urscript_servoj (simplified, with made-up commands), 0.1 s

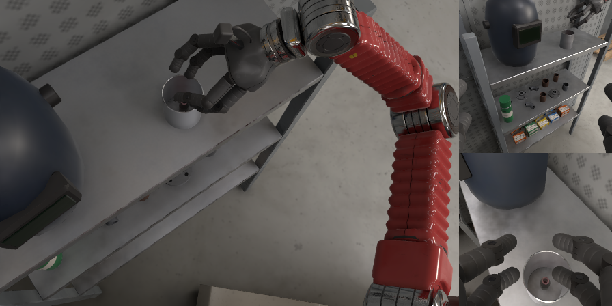R joints -42 73 84 112 -79 81 -98, 395 -532 556, 73 24 -64, 31 -95 0, 33, tips 19 -25 147, 18 24 147, -18 24 146, -18 -24 146. L joints 71 45 -25 111 -68 76 -101, 449 112 657, 19 -91 -37, -98 -21 0, 126, tips 18 74 147, 18 -74 147, -18 -74 147, -18 74 147. Torso joints 629. Camera 345 -240 1197, -5 -29 -96, -98 -16 10
right: servoj([-0.7412, 1.2740, 1.4603, 1.9621, -1.3725, 1.4167, -1.7182])
right: rq_move(188)
right: set_thumb([0.019, -0.025, 0.147])
right: set_index([0.018, 0.024, 0.147])
right: set_middle([-0.018, 0.024, 0.146])
right: set_ring([-0.018, -0.024, 0.146])
left: servoj([1.2343, 0.7778, -0.4334, 1.9311, -1.1932, 1.3273, -1.7714])
left: rq_move(0)
left: set_thumb([0.018, 0.074, 0.147])
left: set_index([0.018, -0.074, 0.147])
left: set_middle([-0.018, -0.074, 0.147])
left: set_ring([-0.018, 0.074, 0.147])
set_torso([0.629])

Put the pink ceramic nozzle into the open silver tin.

right: servoj([-0.6996, 1.2771, 1.5316, 1.9992, -1.3443, 1.5144, -1.6557])
right: rq_move(155)
right: set_thumb([0.019, -0.033, 0.147])
right: set_index([0.018, 0.032, 0.147])
right: set_middle([-0.018, 0.033, 0.146])
right: set_ring([-0.018, -0.033, 0.146])
